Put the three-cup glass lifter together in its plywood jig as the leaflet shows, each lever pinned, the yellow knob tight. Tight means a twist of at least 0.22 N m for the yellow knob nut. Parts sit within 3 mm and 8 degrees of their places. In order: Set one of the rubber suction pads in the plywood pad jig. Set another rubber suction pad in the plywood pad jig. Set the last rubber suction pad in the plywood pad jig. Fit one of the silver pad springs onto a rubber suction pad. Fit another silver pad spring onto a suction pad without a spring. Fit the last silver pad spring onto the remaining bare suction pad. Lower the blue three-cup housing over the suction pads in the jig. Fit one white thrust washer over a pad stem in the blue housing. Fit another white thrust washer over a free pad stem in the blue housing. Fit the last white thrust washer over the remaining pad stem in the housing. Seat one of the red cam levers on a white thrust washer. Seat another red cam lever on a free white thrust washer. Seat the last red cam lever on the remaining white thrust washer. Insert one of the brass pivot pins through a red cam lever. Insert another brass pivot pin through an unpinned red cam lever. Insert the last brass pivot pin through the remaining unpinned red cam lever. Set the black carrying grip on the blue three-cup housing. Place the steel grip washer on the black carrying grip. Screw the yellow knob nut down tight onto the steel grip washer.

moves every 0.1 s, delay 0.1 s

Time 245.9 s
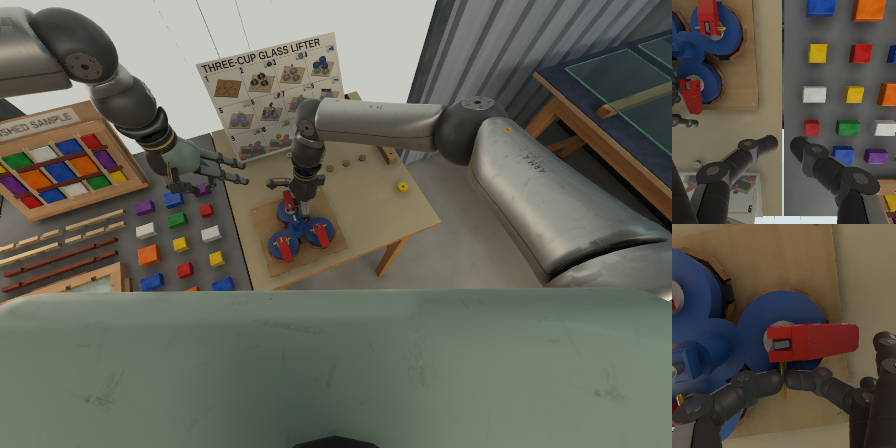C564 R470665344482598494470500595000t500490628i523585642m500508630r477579645e547569322 L419621332500600500405500470010t500515645i523398629m500487646r477398629e367527285

R500497500504496491500
R500497500504496491500t500504498i500498501m500492496
R500498499503497492500
R499498499502498495500
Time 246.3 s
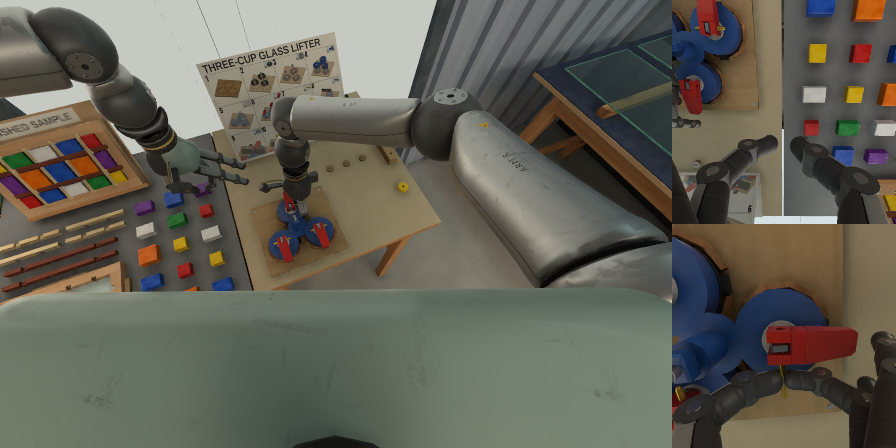C564 R470665345495600498464500593000t500490629i523583643m500508630r477577645e537566322 L419621332500600500405500470010t500515645i523398629m500487646r477398629e367527286

R499499498
R499499498
R499499498
R499499498
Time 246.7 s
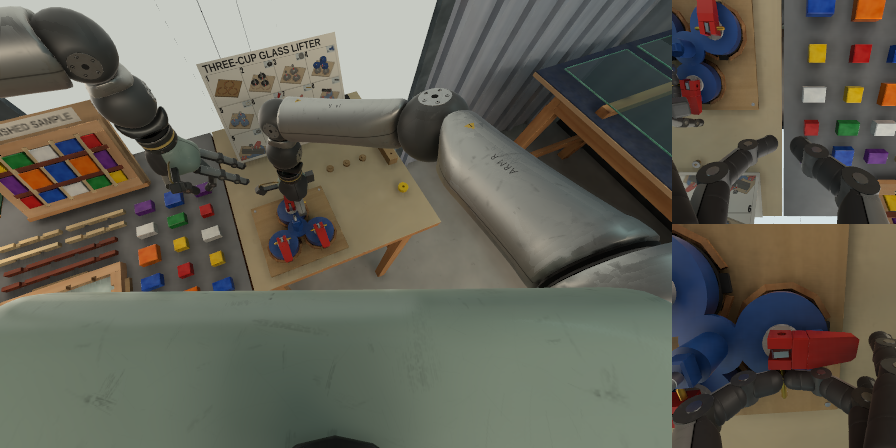C564 R469664345500600500463500593000t500490629i523582644m500507630r477577645e533565321 L419621332500600500405500470010t500515645i523398629m500487646r477398629e367527286

hold
hold
hold
Rt500504498i500499500m500494496
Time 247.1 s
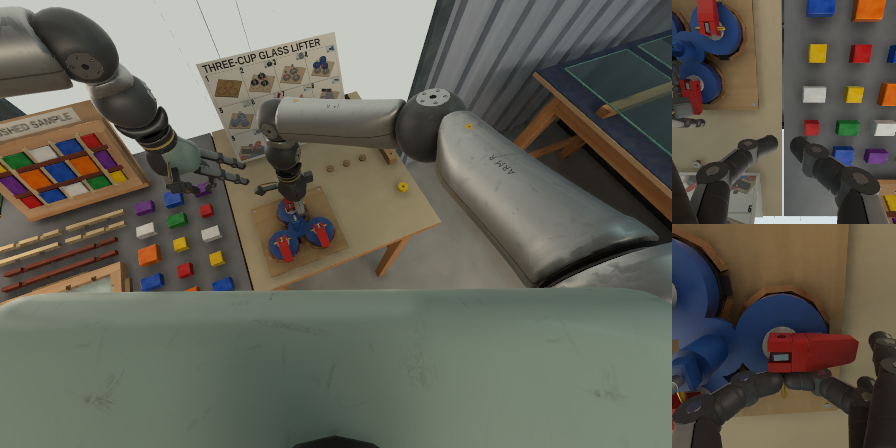C564 R468664345500600500463500593000t500490629i523582644m500507630r477577645e532565320 L419621332500600500405500470010t500515645i523398629m500487646r477398629e367527286

Rt500501499m500498499
Rt500499500i500501500m500501500
Ri500501500
Rt500498500m500501500
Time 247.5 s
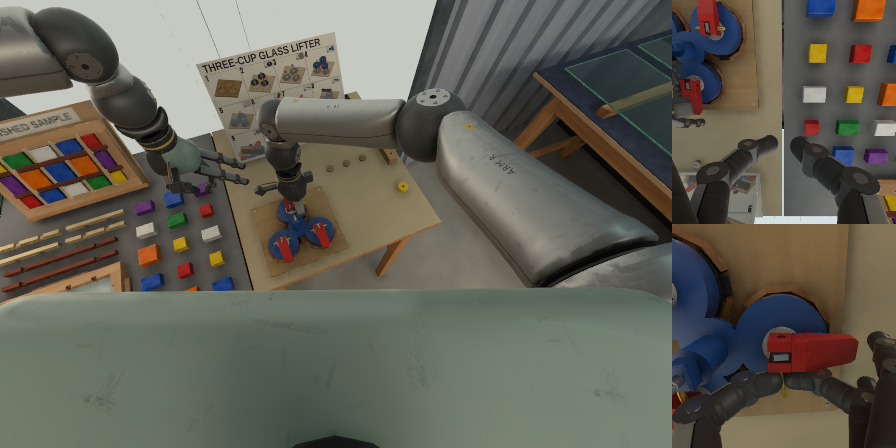C564 R468664345500600500463500593000t500490629i523581644m500507630r477577645e532565320 L419621332500600500405500470010t500515645i523398629m500487646r477398629e367527286

Rt500497500i500506496m500504500r500508496
Rt500495500i500511493m500506500r500514492
Rt500496500i500512492r500514492
Ri500512491r500513492
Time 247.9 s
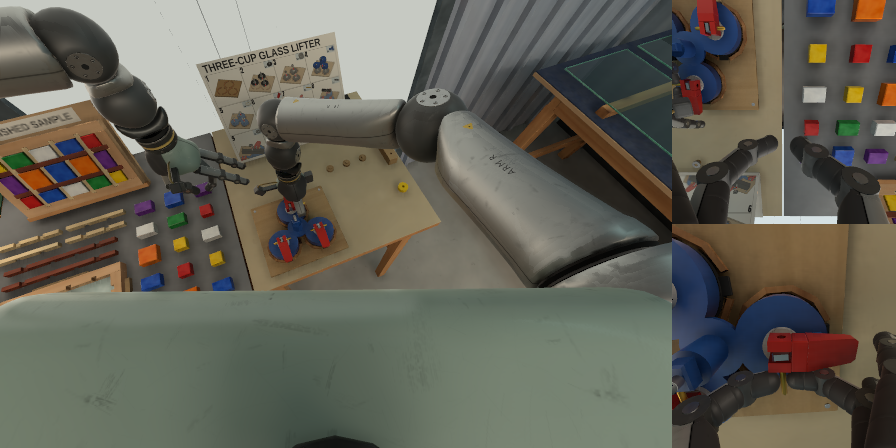C564 R468664345500600500463500593006t500487629i523587641m500511630r477584642e532565320 L419621332500600500405500470010t500515645i523398629m500487646r477398629e367527286

Ri500510492r500510493
R502499499i500508494r500509494
R505499500i500505496r500507495
R509500502
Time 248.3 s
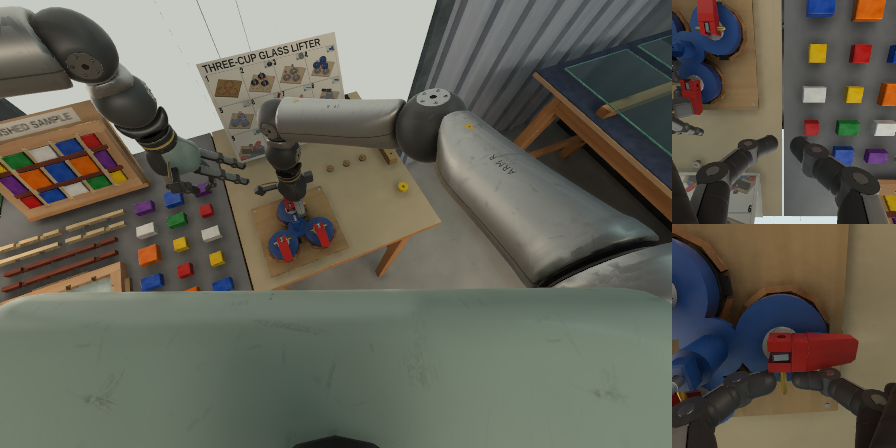C564 R468664345500600500463500593012t500485629i523599632m500514630r477597634e532565320 L419621332500600500405500470010t500515645i523398629m500487646r477398629e367527286

R511500503
R510500503i500502498
R507500501r500501499
hold
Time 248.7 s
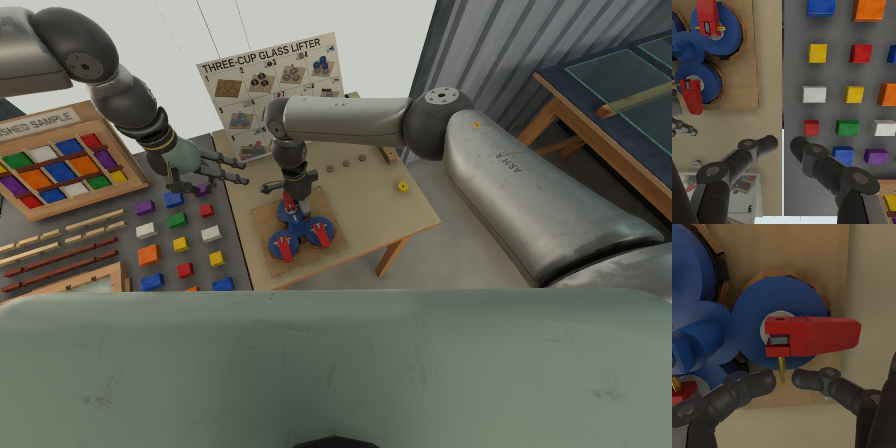C564 R472665346500600500463500593012t500484629i523600632m500514630r477601630e535565321 L419621332500600500405500470010t500515645i523398629m500487646r477398629e367527286

Rr500502498
hold
hold
R500500499498500505500
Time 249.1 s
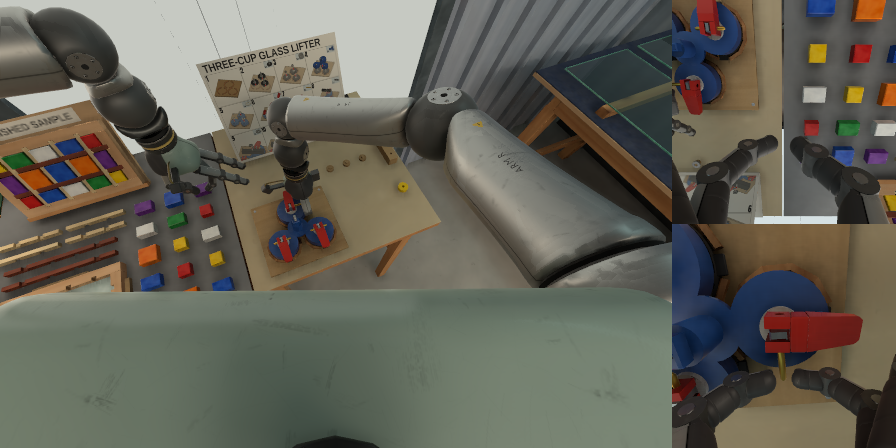C564 R472665346500600500463500593012t500484629i523601631m500514630r477601631e536565321 L419621332500600500405500470010t500515645i523398629m500487646r477398629e367527286

R500500499497500509500t500502500i500502498m500499500r500502498
R502500499498500507500t500505500m500495500
hold
Rt500504500m500495500r500502498
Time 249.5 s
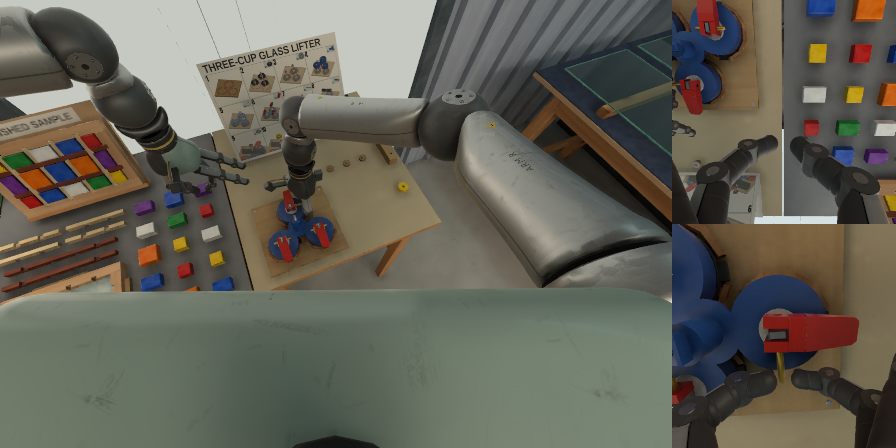C564 R472665346491600497463500593009t500486629i523600631m500513630r477601631e542567322 L419621332500600500405500470010t500515645i523398629m500487646r477398629e367527286

Rt500504500m500495500
Rm500495500
Rt500504500m500496500
Rt500500499i500502498m500498498r500502498
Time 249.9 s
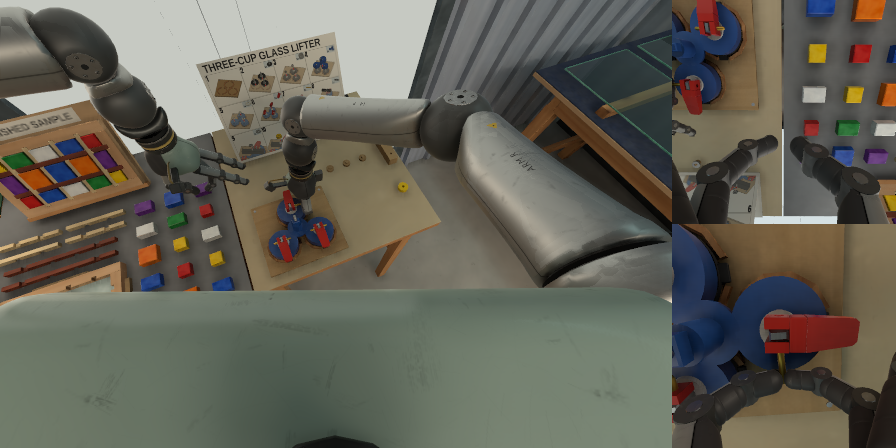C564 R472665346491600497463500593000t500490629i523600632m500508631r477600631e542567322 L419621332500600500405500470010t500515645i523398629m500487646r477398629e367527286

Rt500502497i500500499m500495496r500500499
Rt500504496i500497503m500492494r500497503
Ri500494504r500494504
R500498498500500499500i500494504r500494504
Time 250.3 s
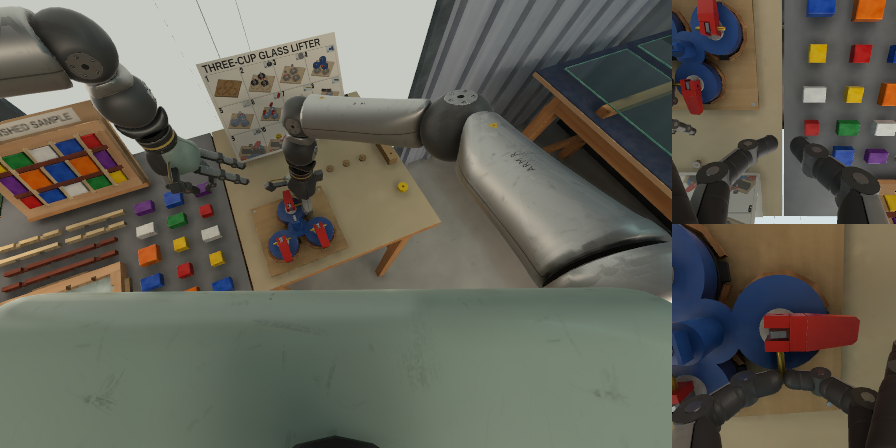C564 R472665346491600497463500593000t500489629i523598633m500507630r477598633e542567322 L419621332500600500405500470010t500515645i523398629m500487646r477398629e367527286

R500496498502501495500i500494504r500494504
R500495499503501491500i500493504r500493504
R498496498503500493500i500493504r500493504
R497498498501499497500i500493504r500493504
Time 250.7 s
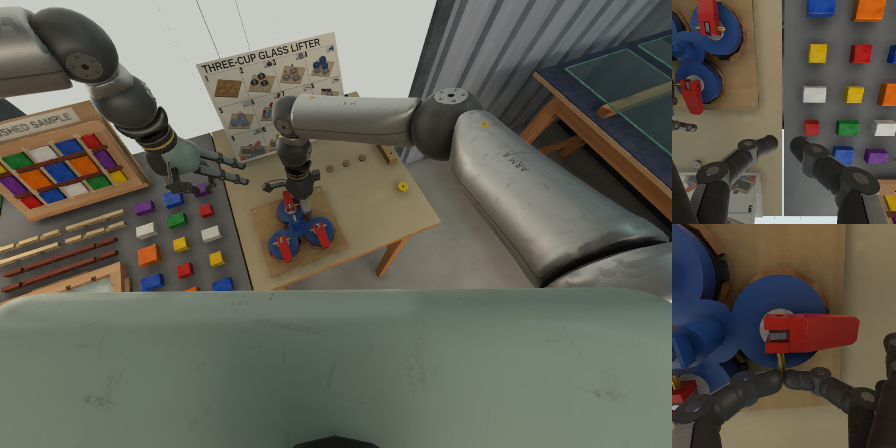C564 R472665346496600498463500593000t500489629i523591638m500507630r477591638e536566321 L419621332500600500405500470010t500515645i523398629m500487646r477398629e367527286

R498499498500498500500i500493504r500493504
R498499498500497501500i500493504m500492496r500493504
R497499498500497500500
R496499498500497500500
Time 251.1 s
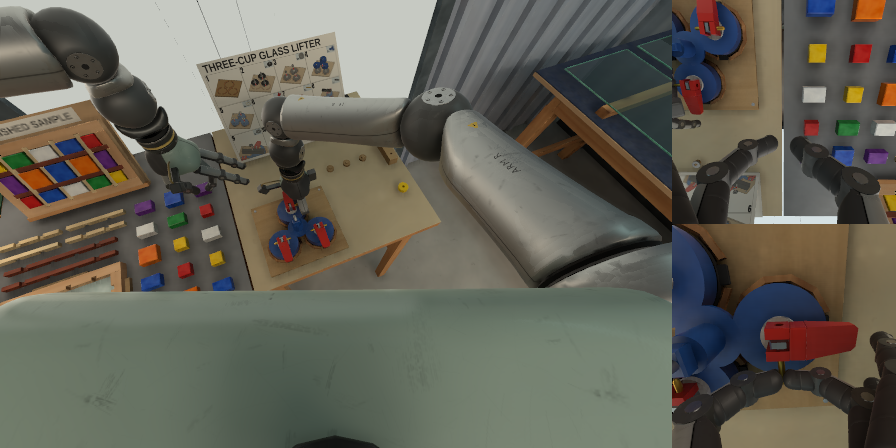C564 R470664346500600500461500592000t500489629i523581644m500507630r477581644e534565321 L419621332500600500405500470010t500515645i523398629m500487646r477398629e367527286

R496499497501497500500
R497499497501497500500
hold
hold
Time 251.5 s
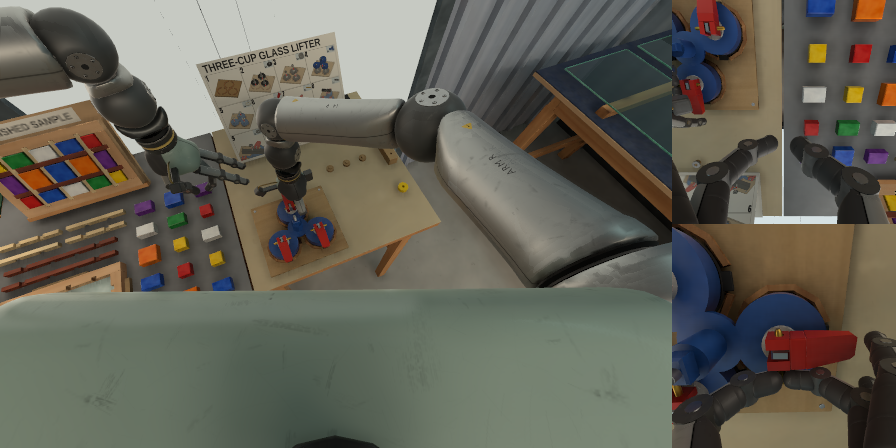C564 R468664345500600500457500590000t500489629i523579645m500507631r477579645e531565320 L419621332500600500405500470010t500515645i523398629m500487646r477398629e367527286

hold
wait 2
Rt500503498m500495497
Rt500501500m500499500
Rt500499500m500501500
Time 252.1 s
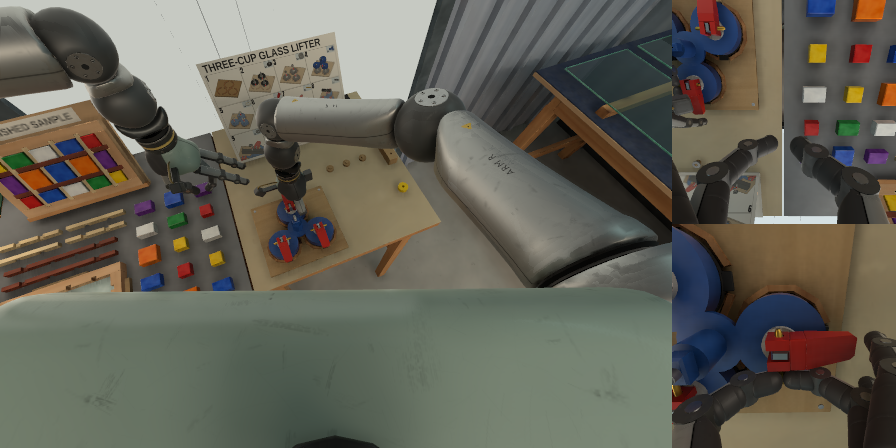C564 R468664345500600500456500590000t500489629i523579645m500507631r477579645e531565320 L419621332500600500405500470010t500515645i523398629m500487646r477398629e367527286

hold
Rt500498500m500502500
Rt500496500i500510495m500505500r500510495
Rt500496500i500514492m500506500r500514492
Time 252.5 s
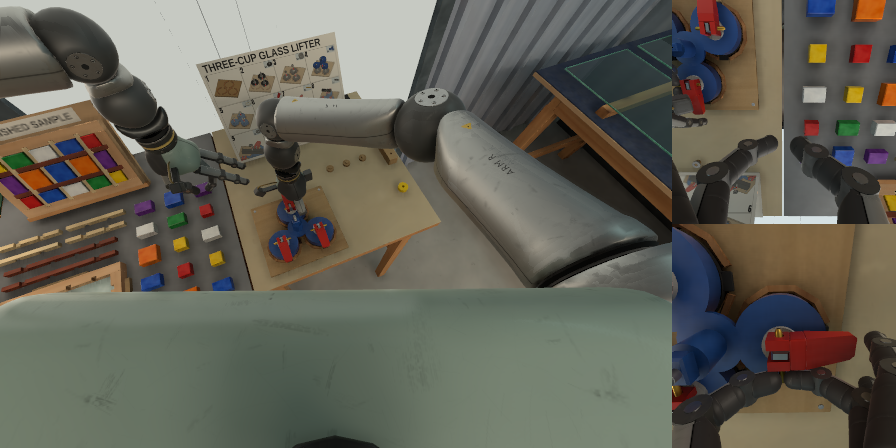C564 R468664345500600500456500590001t500489629i523579645m500508631r477579645e531565320 L419621332500600500405500470010t500515645i523398629m500487646r477398629e367527286

Ri500514492r500514492
Ri500511493r500511493
Ri500509493r500509493
R504499500i500506495r500506495
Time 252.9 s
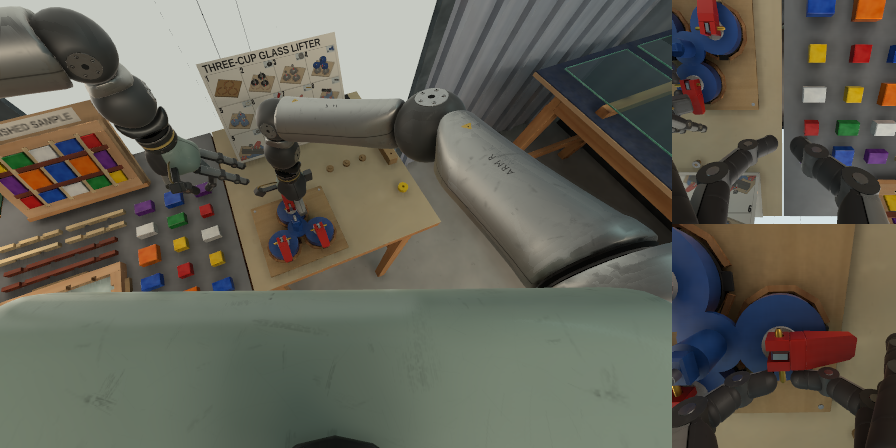C564 R468664345500600500456500590011t500485629i523594636m500513631r477594636e531565320 L419621332500600500405500470010t500515645i523398629m500487646r477398629e367527286

R511499504i500507494r500507494e507496502
R516500503
R516502496i500504496r500504496
R511504490r500502498
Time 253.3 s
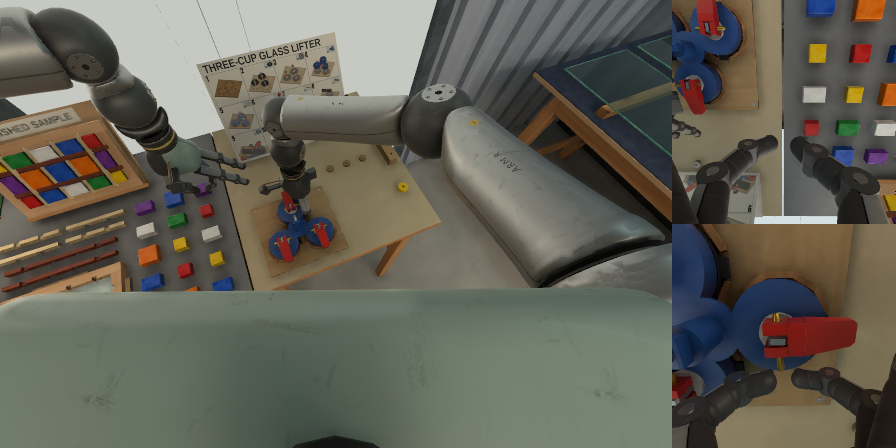C564 R472664347500600501456500590011t500485629i523601631m500514631r477601631e535564322 L419621332500600500405500470010t500515645i523398629m500487646r477398629e367527286

R503502491i500501499
R497501493
R494500495
R495499496
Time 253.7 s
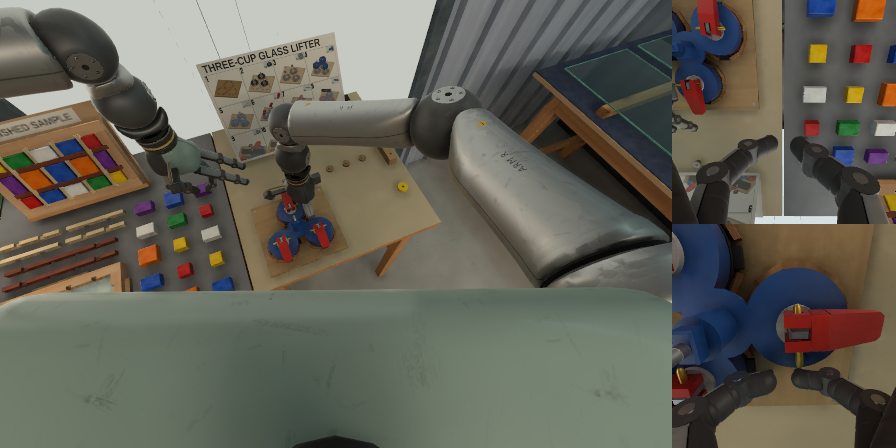C564 R473666343500600500457500590012t500485629i523603629m500514631r477602629e537566322 L419621332500600500405500470010t500515645i523398629m500487646r477398629e367527286

hold
hold
hold
R501499499
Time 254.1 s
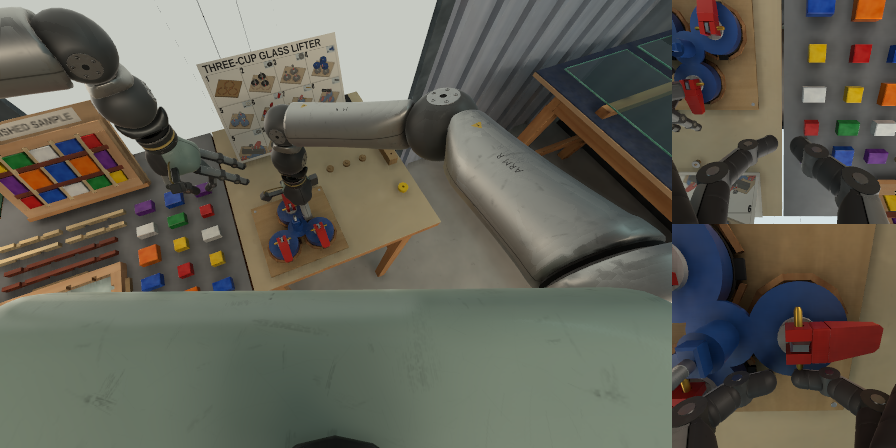C564 R472666343500600500456500590012t500485629i523603629m500514631r477603629e536566321 L419622332500600500405500470010t500515645i523398629m500487646r477398629e367527286

hold
hold
hold
hold
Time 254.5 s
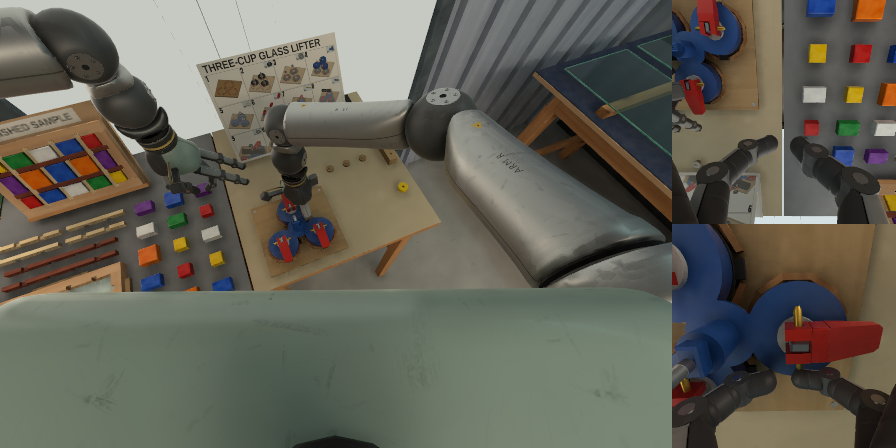C564 R472666343500600500456500590012t500485629i523603629m500514631r477603629e536566321 L419621332500600500405500470010t500515645i523398629m500487646r477398629e367527286

hold
R503498499
R509493502
R518487504500497500500
R531486501500488500500
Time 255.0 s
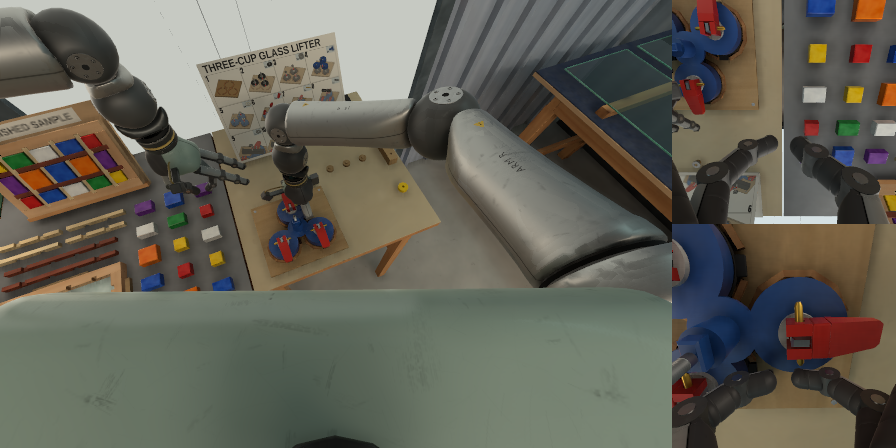C564 R473665343500600500457500590012t500485629i523603629m500514631r477603629e538565322 L419622332500600500405500470010t500515645i523398629m500487646r477398629e367527286

R543487496499478500500e540484509
R550488493499472500500
R553488492499469500500
R555488492499467499500
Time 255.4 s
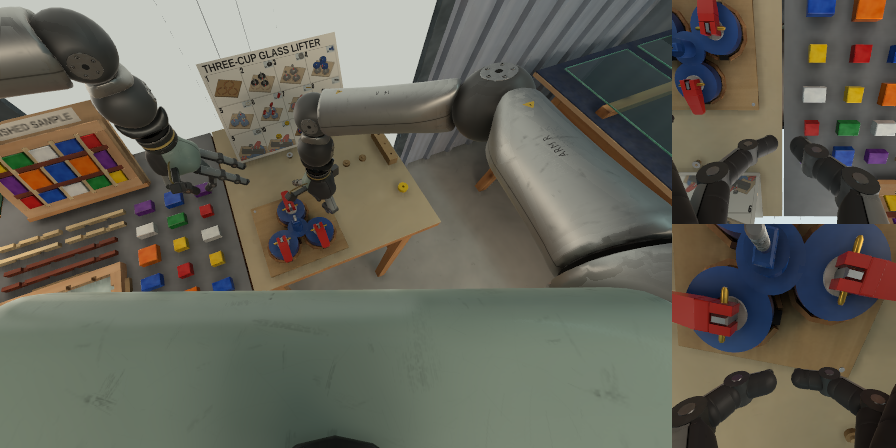C564 R489659342500600500433500574012t500485629i523603629m500514631r477603629e555559325 L419621332500600500405500470010t500515645i523398629m500487646r477398629e367527286

R555488492500467499500
R555488492500468499500e545480494
R555488492499468499500e546480490
R555488491499468499500e543481488
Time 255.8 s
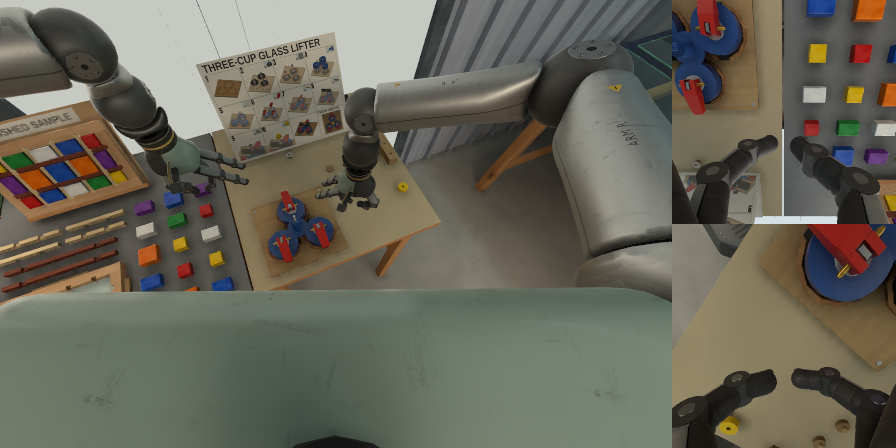C564 R510655339501600500408501539012t500485629i523603629m500514631r477603629e577551324 L419621332500600500405500470010t500515645i523398629m500487646r477398629e367527285

R555489491499467499500
R555488492500467499500
R555489492500468498500
R554488492500468498500
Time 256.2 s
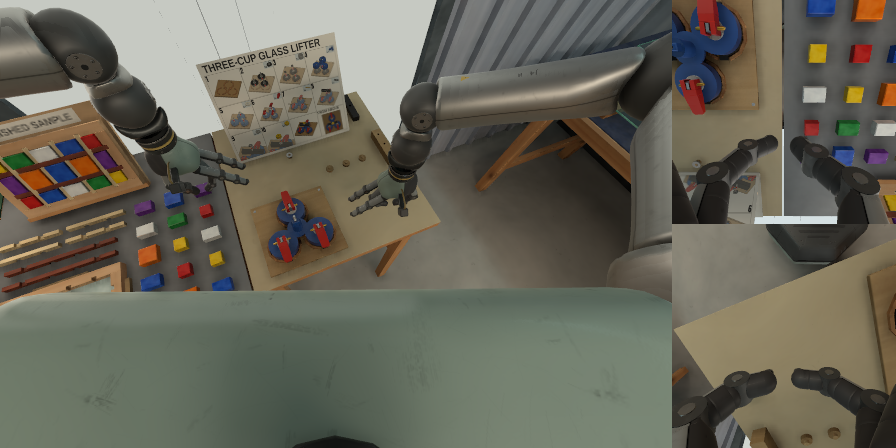C564 R534650336502600500401502490012t500485629i523603629m500514631r477603629e597543316 L418621332500600500405500470010t500515645i523398629m500487646r477398629e366527286

R554488491500468499500e540486469
R552489492500469499500e536486468
R548489492500471499500
R538492494500477499500
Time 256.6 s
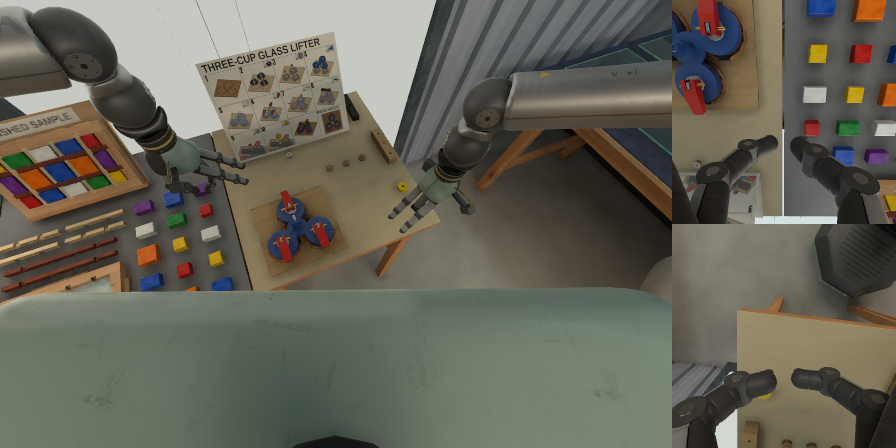C564 R560644332502600502420503440012t500485629i523603629m500514631r477603629e615536302 L418621332500600500405500470010t500515645i523398629m500487646r477398629e366527286

R525495495500485499500
R513498498500492499500
hold
hold
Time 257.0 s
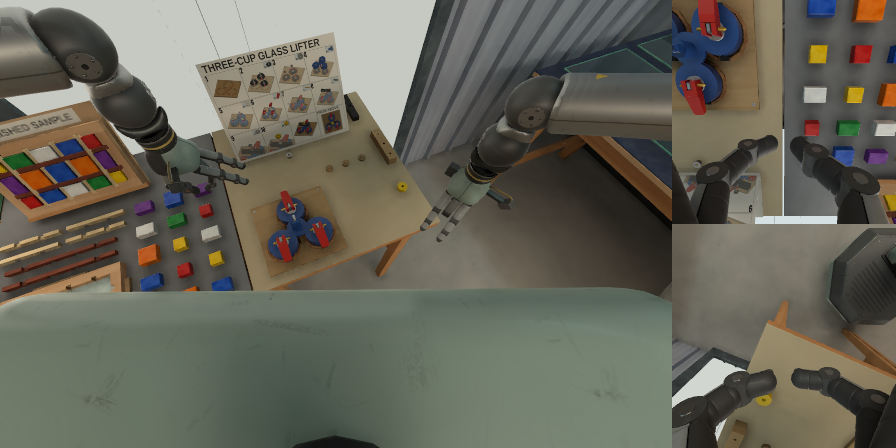C564 R571642331502600503437504422012t500485629i523603629m500514631r477603629e624535293 L418621332500600500405500470010t500515645i523398629m500487646r477398629e366527286

hold
R500499498
B500498504
B500496511
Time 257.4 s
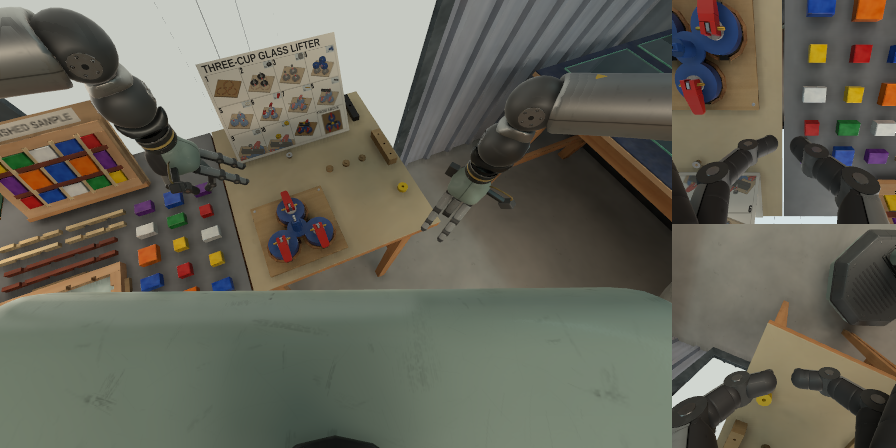C564 R572642331502600503438504422012t500485629i523603629m500514631r477603629e624535293 L418621332500600500405500470010t500515645i523398629m500487646r477398629e366527286

B501493520
B502490529
B502487537
B502484544
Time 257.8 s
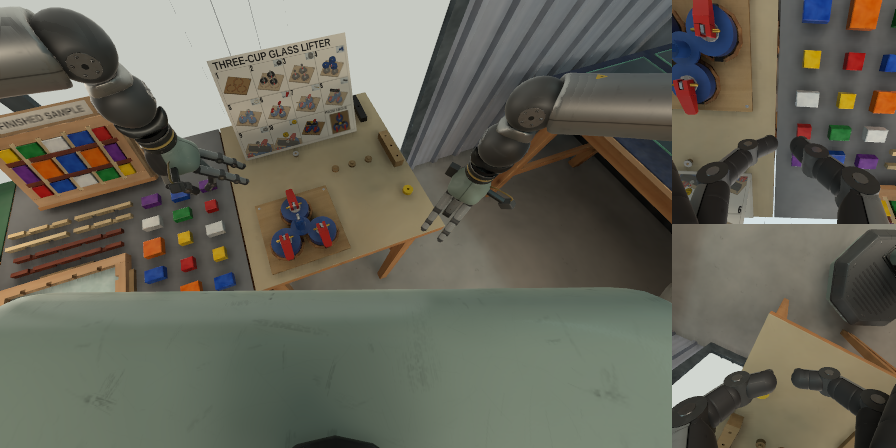C564 R572642331503600503438504422012t500485629i523603629m500514631r477603629e624535293 L418621332500600500405500470010t500515645i523398629m500487646r477398629e366527286

B503482550
B503480557
B503477563
B504476567
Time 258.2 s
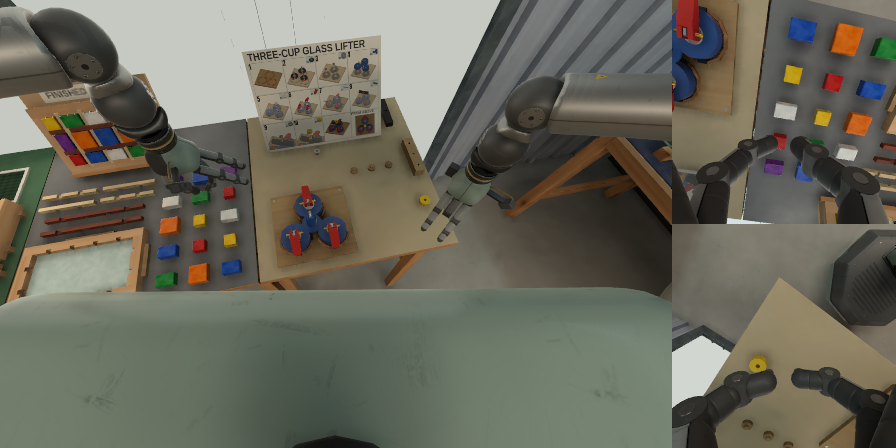C564 R572642331502600503438504422012t500485629i523603629m500514631r477603629e624535293 L418621332500600500405500470010t500515645i523398629m500487646r477398629e366527286

B505475571
B505473577
B505472579
R500499499 B505471581
